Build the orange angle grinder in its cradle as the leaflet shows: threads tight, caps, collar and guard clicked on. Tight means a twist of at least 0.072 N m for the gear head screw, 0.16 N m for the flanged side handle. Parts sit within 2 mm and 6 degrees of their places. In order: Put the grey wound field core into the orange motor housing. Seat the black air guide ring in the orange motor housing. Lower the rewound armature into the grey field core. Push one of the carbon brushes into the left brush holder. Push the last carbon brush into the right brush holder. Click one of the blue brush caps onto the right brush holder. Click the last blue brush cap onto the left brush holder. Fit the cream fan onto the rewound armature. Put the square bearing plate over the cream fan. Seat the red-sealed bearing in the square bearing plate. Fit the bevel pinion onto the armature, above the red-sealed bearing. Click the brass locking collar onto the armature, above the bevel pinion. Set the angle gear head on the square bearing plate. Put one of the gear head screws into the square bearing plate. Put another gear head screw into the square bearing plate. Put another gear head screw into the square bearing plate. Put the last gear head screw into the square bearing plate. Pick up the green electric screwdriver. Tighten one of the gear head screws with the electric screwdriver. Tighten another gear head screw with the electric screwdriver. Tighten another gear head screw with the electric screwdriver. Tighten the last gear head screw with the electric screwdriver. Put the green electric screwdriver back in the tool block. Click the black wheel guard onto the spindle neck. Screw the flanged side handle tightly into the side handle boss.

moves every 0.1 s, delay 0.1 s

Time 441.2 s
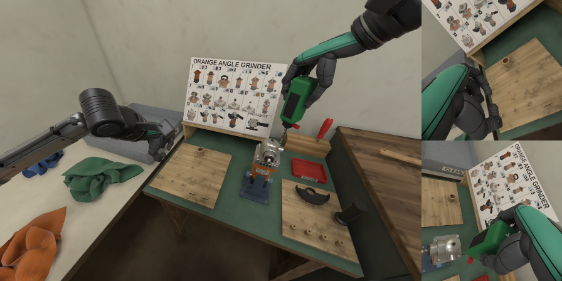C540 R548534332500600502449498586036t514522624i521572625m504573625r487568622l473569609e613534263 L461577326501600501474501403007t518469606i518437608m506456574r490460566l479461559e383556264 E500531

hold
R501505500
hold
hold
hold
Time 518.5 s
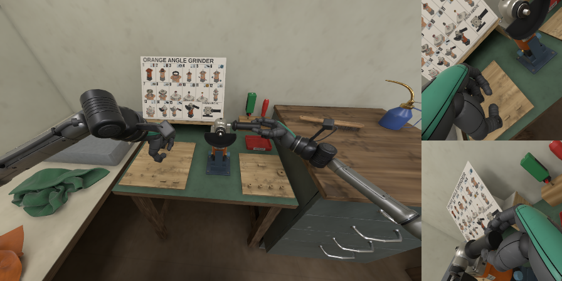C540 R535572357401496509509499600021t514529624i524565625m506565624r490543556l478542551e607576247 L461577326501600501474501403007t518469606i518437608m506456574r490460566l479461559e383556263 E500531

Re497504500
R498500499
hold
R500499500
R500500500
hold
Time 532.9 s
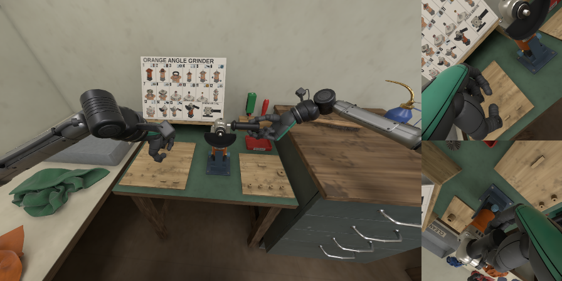C540 R532571358400504508503599489022t515529623i525565625m507567625r490542557l478541552e604543274 L461577326501600501474501403007t518469606i518437608m506456574r490460566l479461559e383557263 E500531

R499500500448502505500e458497537
R499500500451502505500r500501499
R499499499461501503500
R499499499480501502500
hold
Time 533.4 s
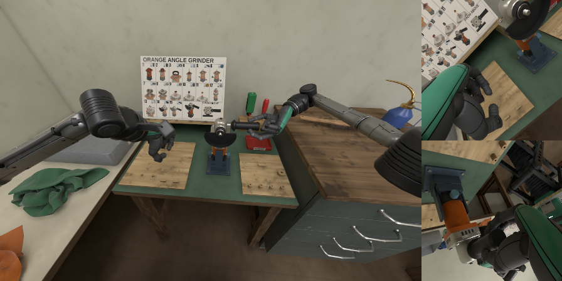C540 R532571357400505508498566425022t515529623i525565625m507567624r490543556l478542551e585543287 L461577326501600501474501403007t518469606i518437608m506456574r490460566l479461559e383556263 E500531

Rt504528489i497486495m499485494
R500499499t503520493i497490497m499489496
Rt503524491i497489496m499488495
Rt503527489i498487495m499486494
R500498499t503530487i498484494m499485493
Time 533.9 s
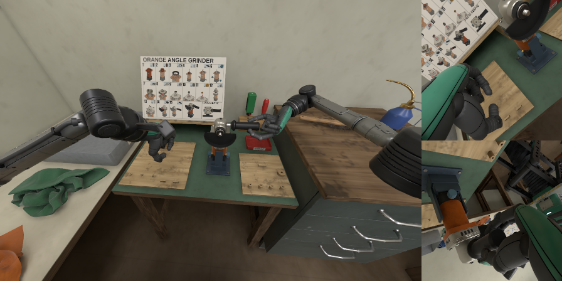C540 R532571357400504508497565424023t515529624i524566625m506567625r490543556l478542551e583544288 L461577326501600501474501403007t518469606i518437608m506456574r490460566l479461559e383556263 E500531

Rt503528489i498485495m499486494
Rt502520494i498490497m499490497
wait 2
Rt501511497i499494498m500494498
Rt500501500i500499500m500499500
Rt500499500i500501500m500501500
Rt500499500i500501500m500501500
Rt500498500i500501500m500502500
Rt499498500i500502500m500502500
Rt499493500i500505500m500505500r500498502l500499501
Rt499494500i499505500m500503500r500498506l500499503
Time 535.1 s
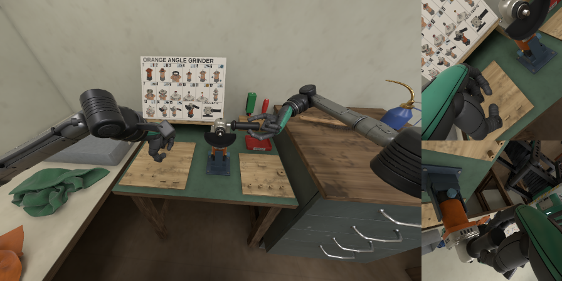C540 R532571357400504508496565424030t516526624i524570625m506571625r490543556l478542551e584544288 L461577326501600501474501403007t518469606i518437608m506456574r490460566l479461559e383556263 E500531

R500500500t500496500i500502500r500500505l501497504
Rr500499503l501499505
R500500500508499499500m501500500r500500502
R500500500526499498500r500500502l500500503
R500499499540498497500r500500502
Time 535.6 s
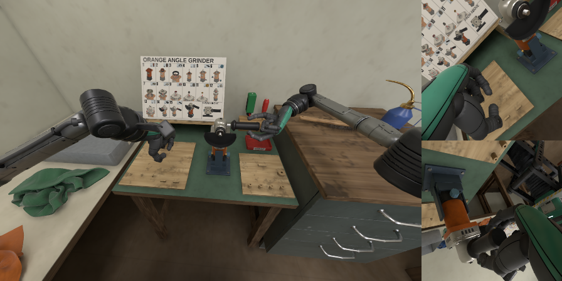C540 R532571358400505508498572431038t515521624i524573625m506573625r490541562l479540557e585543287 L461577326501600501474501403007t518469606i518437608m506456574r490460566l479461559e383556263 E500531

R501499498548498495500r500500502l500500502e545496466
R501498499553498495500r500500502
R501498499555498495500r500500502
R501499499555498495500
R501499499555498495500e525507464
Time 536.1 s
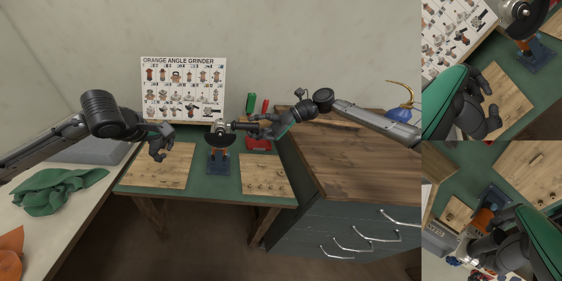C540 R532571358400504508506598517038t515521624i524573625m507573625r490541565l478539559e606544270 L461577326501600501474501403007t518469606i518437608m506456574r490460566l479461559e383557263 E500531

R500499499554498495500
R500500499550498496500
R500500499546498497500
R500501499544498497500
R500501500542499496500
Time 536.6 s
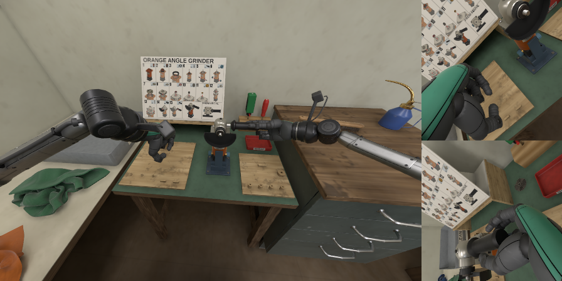C540 R531570357400504507508545589038t515521624i524573625m507573625r490541566l478539559e615551256 L461577326501600501474501403007t518469606i518437608m506456574r490460566l479461559e383557263 E500531

R501501500540499497500
R503501501527500499500
R504502501511501500500
R501500500
Rt500501500i500498500m500499500
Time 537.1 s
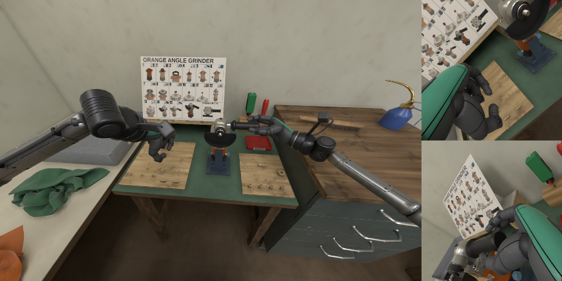C540 R532571357400505508508499600038t515521624i524573625m507573625r490541566l478539559e609571250 L461577326501600501474501403007t518469606i518437608m506456574r490460566l479461559e383556263 E500531

Rt500506500i500492500m500493500
Rt500511500i500488500m500489500
Rt500510500i499494500m500490500
Rt500501500m499499500
Rt501514495i498493497m499493496r500500499l501500499
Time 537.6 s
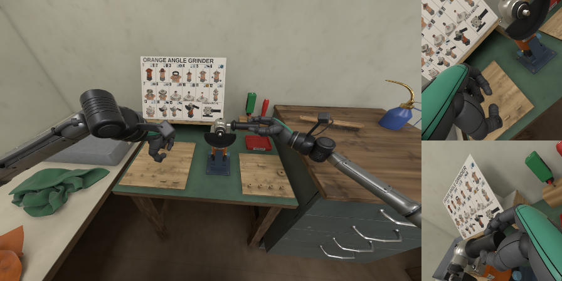C540 R532571357400505508508499600025t515526625i524565626m507567626r490541566l478539559e609571250 L461577326501600501474501403007t518469606i518437608m506456574r490460566l479461559e383556263 E500531

Rt503528489i498486494m499487493r500500497l501500497
Ri498486495m500486494
R500500500499500500500t502522493i499488497m500489496r500500497l500500497
R499499500488500501500r499500497
R498499500473501502500l500500498
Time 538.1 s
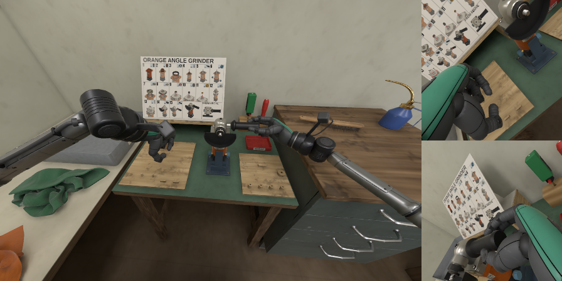C540 R532571357400504508508502600022t515528624i524563625m506566625r491541562l479540556e609571250 L461577326501600501474501403007t518469606i518437608m506456574r490460566l479461559e383556263 E500531

R499499499464502503500r500500497l501501498
R500500499460502503500i497489496l501501498
R500500500457502503500t504524492i497488496m499487495r500501497l500501498e503461515
R500500500454502503500l500500498
R499499500450503504500t504527490i498486495m499486494l500501498
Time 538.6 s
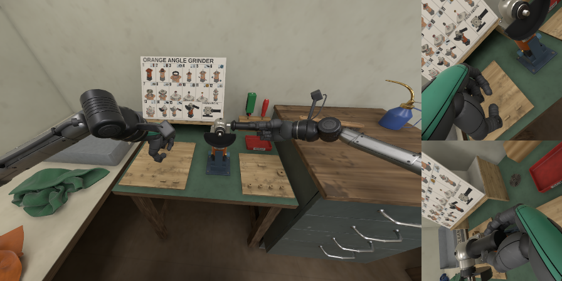C540 R532571357400504508509566575022t514528624i524563625m506566625r490541558l479541553e615549257 L461577326501600501474501403007t518469606i518437608m506456574r490460566l479461559e383556263 E500531

R499499500446503504500t504523492i498488496m500487495r500501499
R499499500445502504500t504527490i497486495m500486494l500501499e477488534
R499499500446502505500t504530488i497484494m499484493r500501499
R499499500446502505500t504531487i497483494m499483493r499501499
R499499500447502505500i497483493
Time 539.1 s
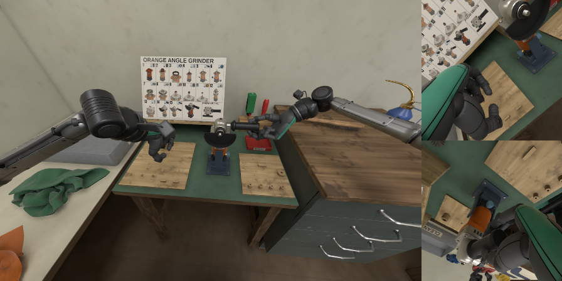C540 R532571357401504509503599485021t515529623i524564625m506566625r490542556l478542551e605542272 L461577326501600501474501403007t518469606i518437608m506456574r490460566l479461559e383556263 E500531

R499499500450502505500m500483492
R499498499457501504500
R499498499475500503500
R499498499491500502500
Rt503522492i498486495m499486495
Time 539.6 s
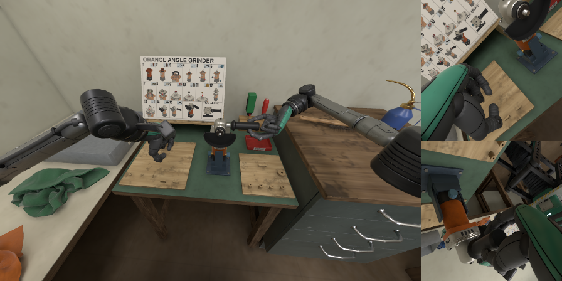C540 R532571357400505508497565424021t515529623i523565625m506567625r490543556l478542551e584543288 L461577326501600501474501403007t518469606i518437608m506456574r490460566l479461559e383556263 E500531

Rt503520493m499488495
Rt502523492i498485495m500486495
Rt502525491i498484494m500485494
Rt501513497i499492498m500493498
Rt499500500i499500500m499500500
Rt500499500i499501500m499501500
Rt500499500i499502500m500501500
Rt500498500i500501500m500502500
